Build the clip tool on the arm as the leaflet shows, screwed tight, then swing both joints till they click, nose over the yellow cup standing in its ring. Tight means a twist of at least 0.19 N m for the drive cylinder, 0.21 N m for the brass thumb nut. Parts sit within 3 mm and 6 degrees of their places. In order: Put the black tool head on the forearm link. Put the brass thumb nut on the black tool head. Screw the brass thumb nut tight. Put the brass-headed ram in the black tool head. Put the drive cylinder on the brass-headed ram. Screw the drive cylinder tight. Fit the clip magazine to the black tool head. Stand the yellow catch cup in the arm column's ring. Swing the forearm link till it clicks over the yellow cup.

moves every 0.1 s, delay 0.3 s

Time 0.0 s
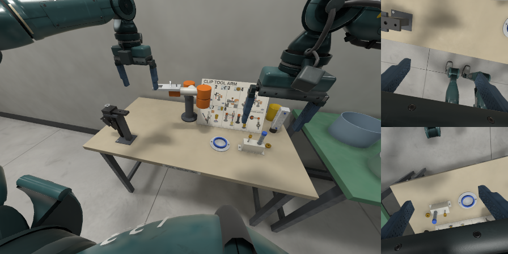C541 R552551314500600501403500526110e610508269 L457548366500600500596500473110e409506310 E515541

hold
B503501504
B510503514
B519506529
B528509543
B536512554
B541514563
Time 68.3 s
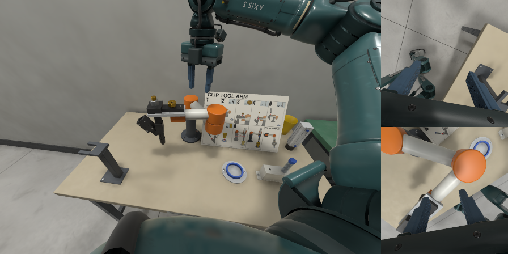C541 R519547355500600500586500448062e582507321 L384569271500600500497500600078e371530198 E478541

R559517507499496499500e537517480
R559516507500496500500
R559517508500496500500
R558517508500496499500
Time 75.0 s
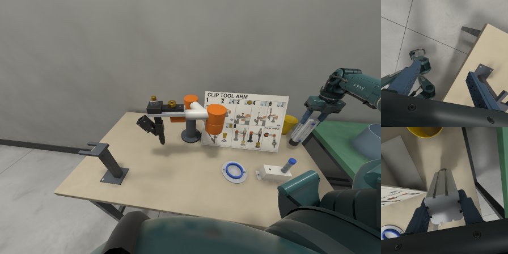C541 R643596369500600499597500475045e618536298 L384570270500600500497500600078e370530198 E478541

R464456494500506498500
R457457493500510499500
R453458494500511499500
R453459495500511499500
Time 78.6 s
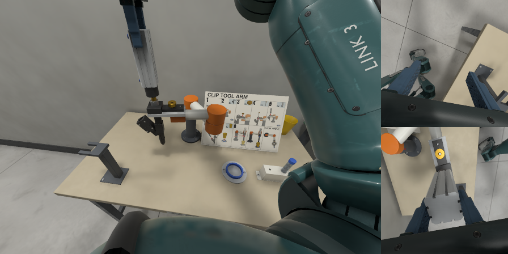C541 R470513349500600500502500400045e525488308 L384570271500600500497500600078e371530198 E478541

hold
R501498500
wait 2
R501506498500498500500
R501512498500496500500
R502509498500497500500
R501503499
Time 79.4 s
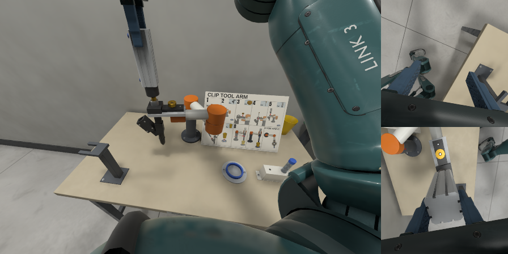C541 R471515349500600500505500400045e527487308 L384570271500600500497500600078e371530198 E478541

R500501499
R500502499
R500503500
R500502500
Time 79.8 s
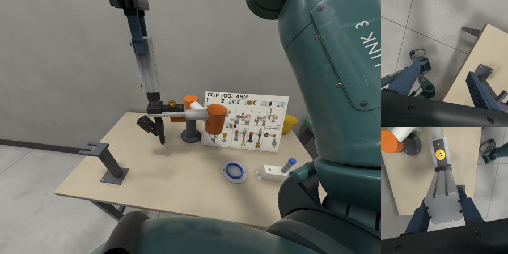C541 R471517349500600501506501400045e530487309 L384570271500600500497500600078e371530198 E478541

hold
hold
hold
R500503499
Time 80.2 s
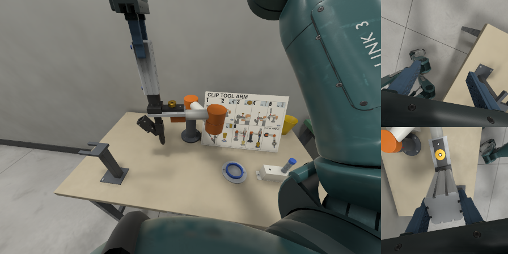C541 R471519349500600500506500400045e530487309 L384570271500600500497500600078e371530198 E478541

R500507499500503500500
R501505500500518500500
R501502500500531500525
R500501500500524500500
R500501500500509500500
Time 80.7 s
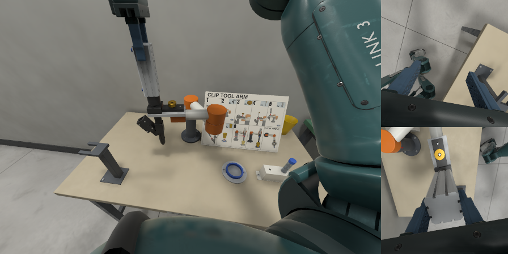C541 R471521349500600501495501400045e532487310 L384570271500600500497500600078e371530198 E478541

hold
hold
hold
R500500500500496500500
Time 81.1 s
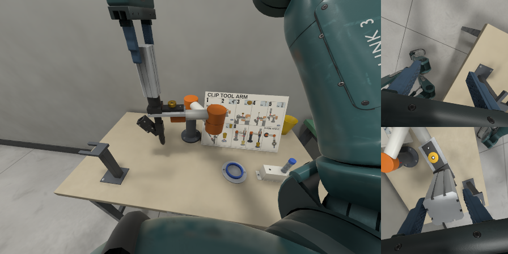C541 R471521349500600501474501404069e531486309 L384570271500600500497500600078e371530198 E478541

R500500500500475500500
R501500500500453500500
R501501501500443500500
R500501500500440500500
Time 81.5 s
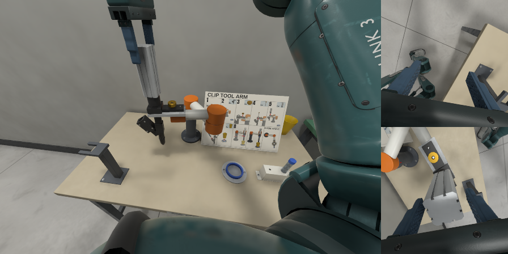C541 R471521349500600501489501401070e532487310 L384570271500600500497500600078e371530198 E478541

R500500500500440500500e501504504
R500500500500440500500
R500500500501441500500
R500500500500441500500
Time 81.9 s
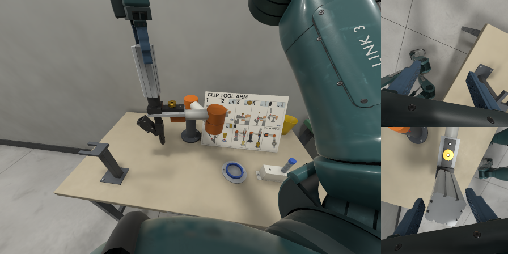C541 R471521349500600500570500429070e533489312 L384570271500600500497500600078e371530198 E478541

R500500499500440500500
R500500499500440500500
R500500500500440500500
R500500500500441500500
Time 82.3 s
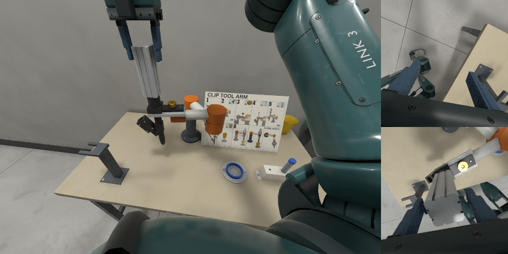C541 R471521349500600500600500499070e533492315 L384570271500600500497500600078e371530198 E478541

R500501500500441501500e501503503
R501500500500445500460
R501499500500465500460
R500500500500487500460
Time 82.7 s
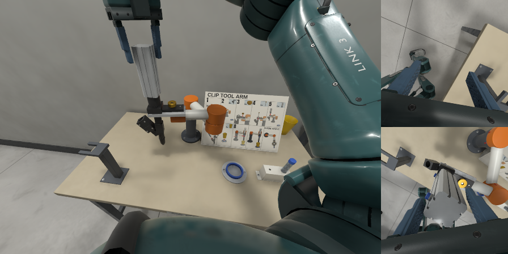C541 R471521349500600501563499577070e533494317 L384570271500600500497500600078e371531198 E478541

R500501500500498500460
R500500500500501500460
R499500500500501500490
R499500500500504500490
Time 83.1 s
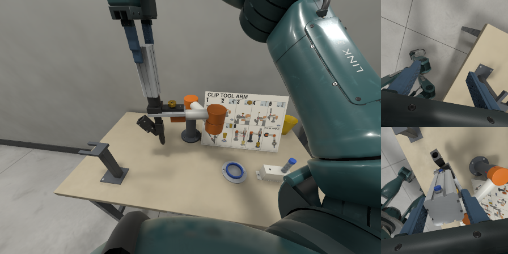C541 R471521349500600501525499597046e533495317 L384569271500600500497500600078e371530198 E478541

R500500500500525500490
R500500500500548500490
R500500500500558500500
R500500500500559500500
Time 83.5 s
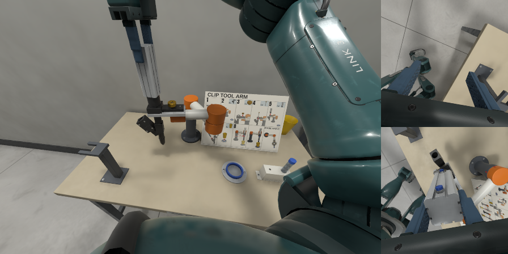C541 R471521349500600501533499595045e533494317 L384569271500600500497500600078e371530198 E478541

R500500500500559500500
R500500500500560500500
R500500500500560500500e500492493
R500500500500559500500
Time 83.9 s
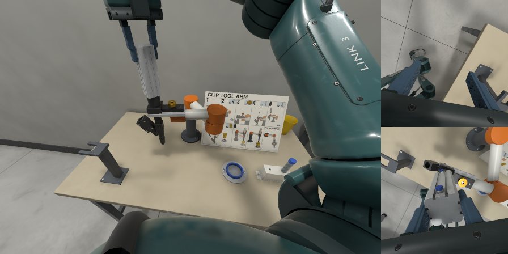C541 R471521349500600501593500538045e533492315 L384570271500600500497500600078e371530198 E478541

R500500500500559500500
R500500500500560500500
R501500500500560500500
R501500500500559500500
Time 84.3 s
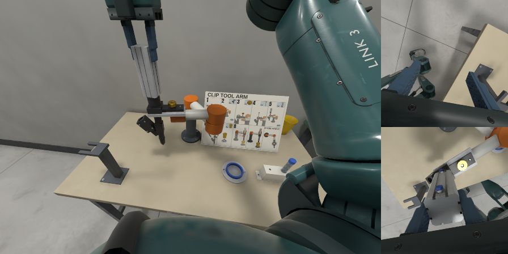C541 R471521349500600501587500451045e533489313 L384570271500600500497500600078e371530198 E478541

R501500500500559500500
R500500500500556500525e497493491
R500500500500535500500
R500500500500512500500
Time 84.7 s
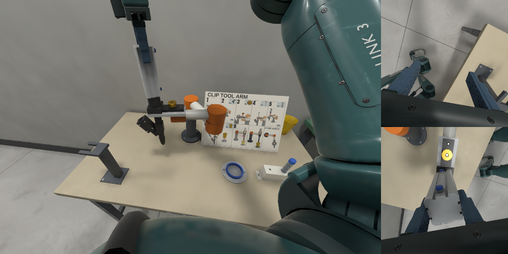C541 R471521349500600501516501401045e533487311 L384570271500600500497500600078e371530198 E478541

hold
hold
R500500500500500500500
R500500500500496500500
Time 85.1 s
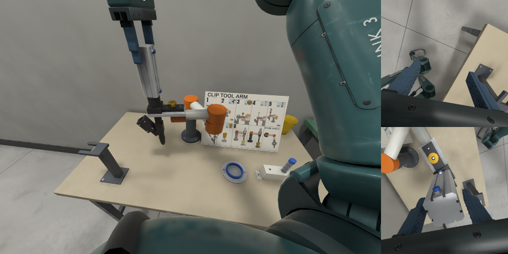C541 R471521349500600501474501403069e532486309 L384569271500600500497500600078e371530198 E478541

R500500500500475500500
R500500500500453500500
R500500500500443500500
R500500500500440500500
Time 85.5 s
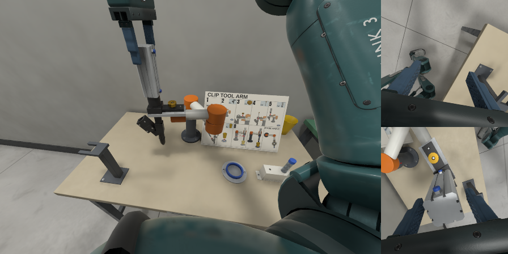C541 R471521349500600501489501401070e532486309 L384569271500600500497500600078e371530198 E478541

R500500500500440500500
R501501500500441500500
R500500500500441500500e501504504
R500500500500440500500
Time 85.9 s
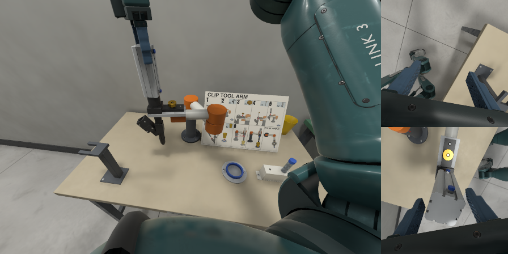C541 R471521349500600501562501421070e533489313 L384569271500600500497500600078e371530198 E478541

R500500500500440500500
R500500500500441500500
R500500501500441500500
R500500500500440500500
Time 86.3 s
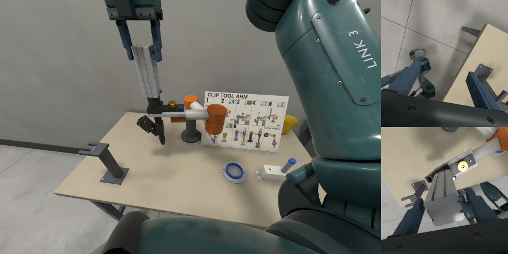C541 R471521349500600500599500510070e533492315 L384570271500600500497500600078e371530198 E478541

R500500500500440501500
R500500500500445501460
R500500500500466500460e500500500
R499500500500487500460
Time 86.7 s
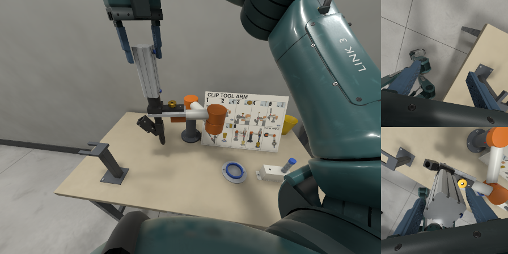C541 R471521349500600500554500584070e534495317 L384570271500600500497500600078e371530198 E478541

R499500500500498500460
R500501500500500500460
R500501500500500500460
R500500500500504500490
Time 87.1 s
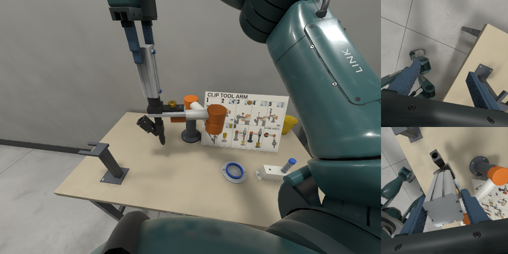C541 R471521349500600500525500597048e533495317 L384570271500600500497500600078e371530198 E478541

R500501500500525500490
R500501500500548500490
R500501500500558500500
R500501499500560500500
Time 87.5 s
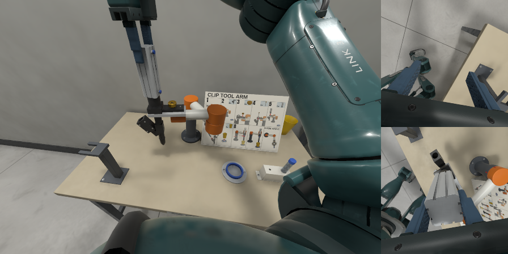C541 R471521349500600501540499591045e533494317 L384570271500600500497500600078e371530198 E478541

R500501499500560500500
R500501500500559500500
R500501500500559500500e498492494
R500501500499560500500
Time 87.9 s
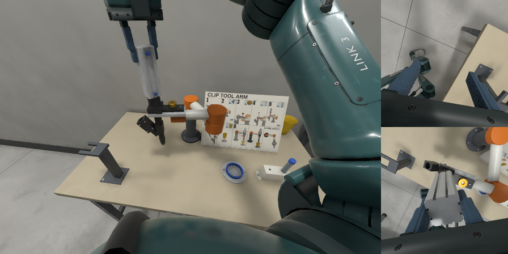C541 R471521349500600501593500537045e534492316 L384570271500600500497500600078e371530198 E478541

R499501500499560500500
R499501500500560500500
R499501500500560500500
R500501500499559500500
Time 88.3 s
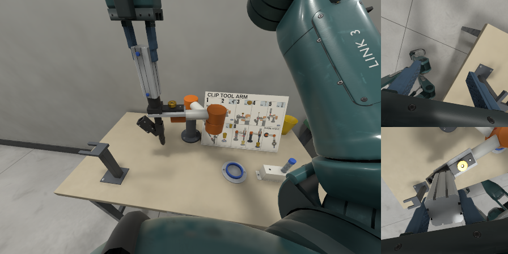C540 R471521349500600501587500451045e533489313 L384570271500600500497500600078e371530198 E478541

R499501500499559500500
R499501500500556500500e497493492
R500501500500535500500
hold
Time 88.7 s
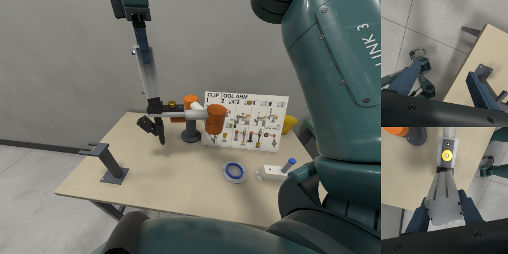C540 R471521349500600501516501401045e533487311 L384570271500600500497500600078e371530198 E478541

hold
R500501500500500500500
hold
hold
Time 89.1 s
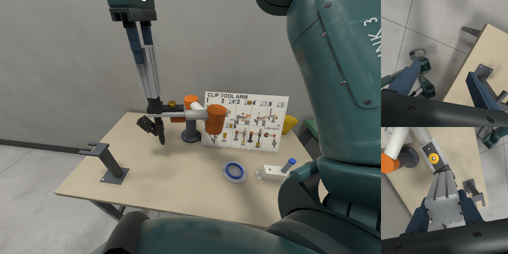C541 R471521349500600501474501403045e532486309 L384570271500600500497500600078e371530198 E478541

R500501500500499500525
hold
hold
R500499501
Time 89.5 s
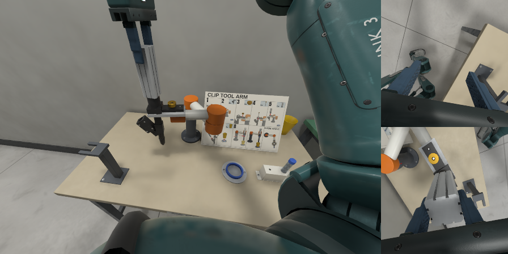C541 R471521349500600501473501404045e532486309 L384570271500600500497500600078e371530198 E478541

hold
hold
R500500500500496500500
R500500500500475500500
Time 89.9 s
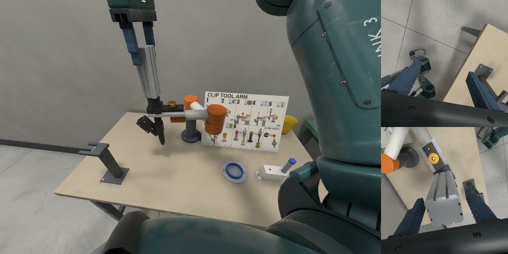C541 R471522349500600501474501403070e532486309 L384570271500600500497500600078e371530198 E478541

R500500500500453500500
R500500500500443500500
R500500500500441500500
R500500500500440500500
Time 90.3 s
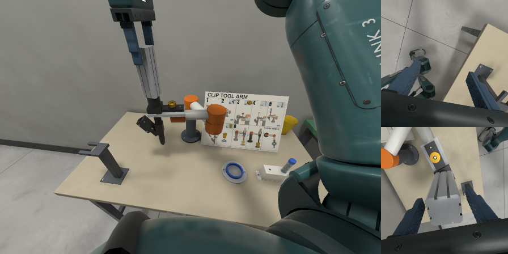C541 R471522349500600501510501401070e533487311 L384570271500600500497500600078e371530198 E478541

R500500500500440500500
R500500500500441500500e500504503
R500500500500441500500
R500499500500440500500
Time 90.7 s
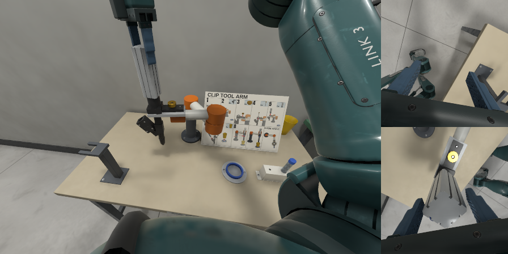C541 R471521349500600501578500437070e533490314 L384570271500600500497500600078e371530198 E478541

R500500500500440500500
R500500500500441500500
R500500500500441500500
R500500500500440501500
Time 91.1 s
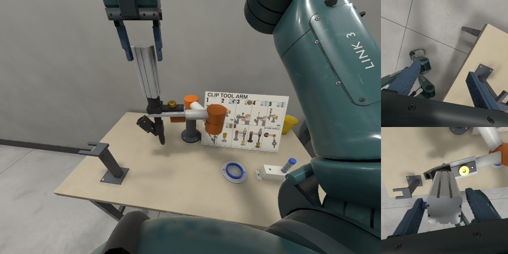C541 R471521349500600500598500521070e533492316 L384570271500600500497500600078e371530198 E478541

R500500500500444500460
R500500500500465500460
R499500500500488500460
R500500500500499500460
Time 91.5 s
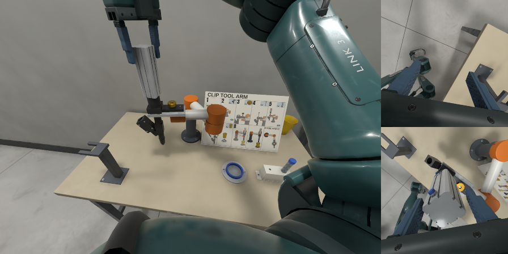C541 R471521349500600501545500589070e533495318 L384570271500600500497500600078e371530198 E478541

R500500500500500500460
R500500500500500500490
R500500500500505500490
R500500500500525500490e501495497
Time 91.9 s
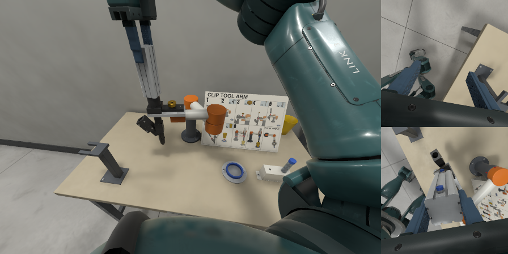C541 R471521349500600501526499597045e533495318 L384570271500600500497500600078e371530198 E478541

R500500500500547500500
R500500500500558500500
R500500500500559500500
R500500500500560500500
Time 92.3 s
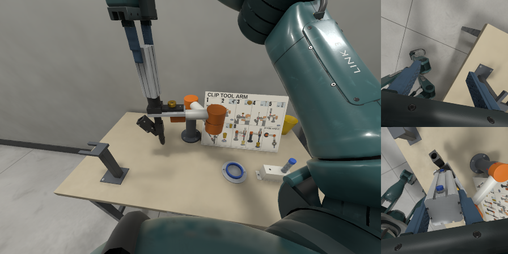C541 R471521349500600501559499581045e533494317 L384570271500600500497500600078e371530198 E478541

R500500500500560500500
R500500500500560500500e499492493
R500500500500559500500
R500500500500559500500
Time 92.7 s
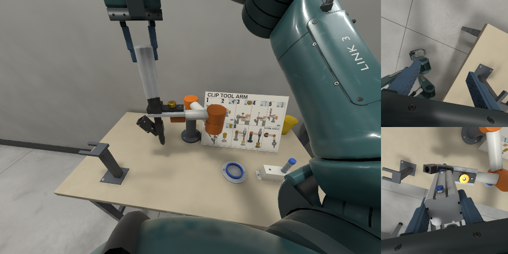C541 R471521349500600501599500516045e533492315 L384570271500600500497500600078e371530198 E478541

R500500500500560500500
R500500500500560500500
R500500500500559500500
R500500500500559500500
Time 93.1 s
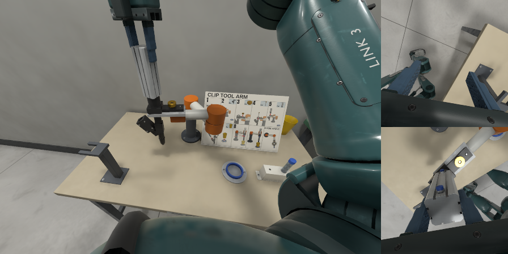C541 R471521349500600501574501433045e533489312 L384570271500600500497500600078e371530198 E478541

R500500500500555500525
R500500500500534500500
R500500500500512500500
Re498498497
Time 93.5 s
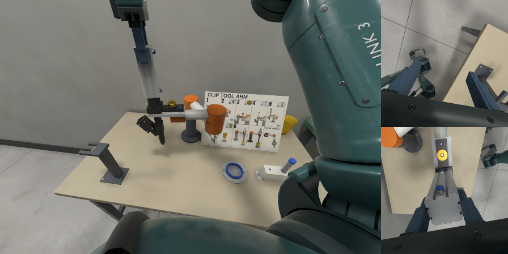C541 R471521349500600501485501401047e532487310 L384570271500600500497500600078e371530198 E478541

hold
hold
R500500500500495500500
R500500500500475500500
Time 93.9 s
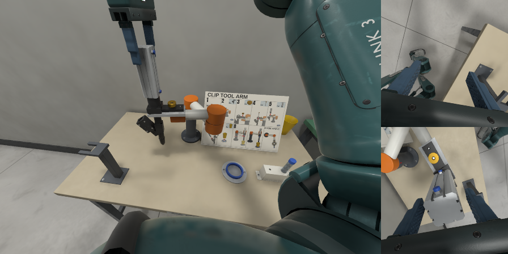C541 R471521349500600501474501403070e532486309 L384570271500600500497500600078e371530198 E478541

R500500500500453500500
R500500500500442500500
R500501500500441500500
R500500500500441500500
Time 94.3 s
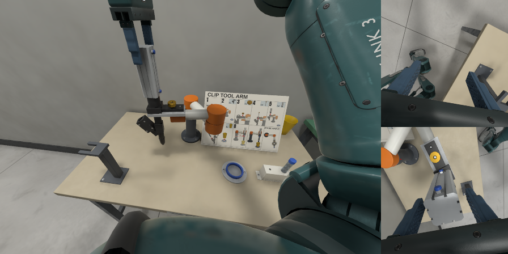C541 R471521349500600501511501401070e532487310 L384569271500600500497500600078e371530198 E478541

R501500500500440500500
R500500500500440500500
R500501500500441500500e500504504
R500500500500441500500
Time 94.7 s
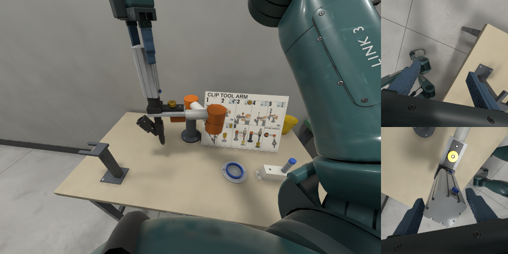C541 R471521349500600500578500437070e533490314 L384569271500600500497500600078e371530198 E478541

R500500500500440500500
R500500500500440500500
R500500500500441501500
R500500500500441501500
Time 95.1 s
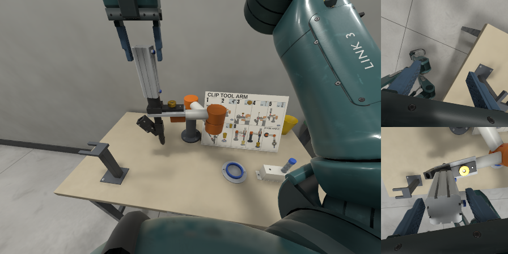C541 R471521349500600500594500533070e533493316 L384570271500600500497500600078e371530198 E478541

R500500500500445500460
R500500500500465500460
R499500500500487500460
R500500500500498500460
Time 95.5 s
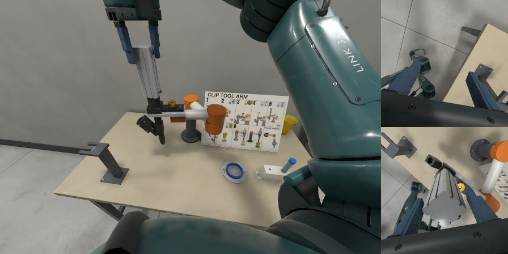C541 R471521349500600500545500590070e533495318 L384570271500600500497500600078e371530198 E478541

R500500500500500500460
R500500500500501500490
R500500500500505500490
R500500500500525500490e501495497
